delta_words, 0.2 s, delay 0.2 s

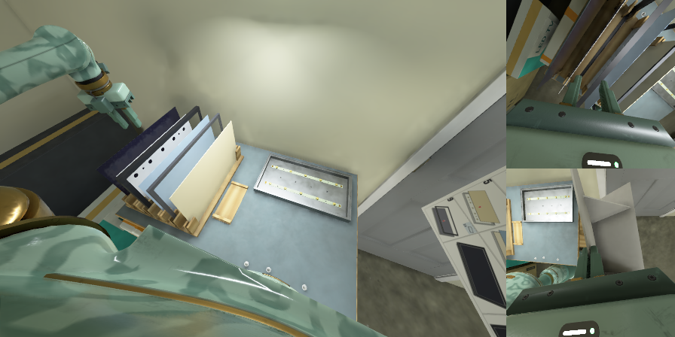R 544 222 35, -3 90 43, 99 9 -12, 3. L -396 333 456, 6 99 11, 100 -6 6, 34. Base. Head 22 51. Camera 679, 0 78 63, 100 0 0

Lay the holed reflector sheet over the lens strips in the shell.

R up 1 tipaway 0 close 3 L left 11 down 32 away 31 tipnear 2 cw 16 tipleft 2 B500500500
